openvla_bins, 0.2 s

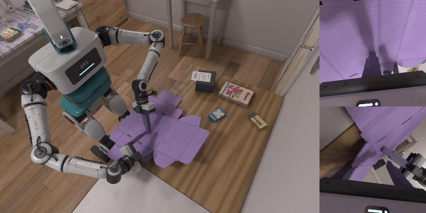R -50 184 990, 54 -38 75, -51 -86 -6, 95. L -62 134 1058, 17 93 33, 72 12 -69, 0. Base. Camera 1728, -10 -58 -81

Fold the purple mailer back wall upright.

128 128 128 128 128 128 189 128 129 129 128 128 128 0 128 128 128
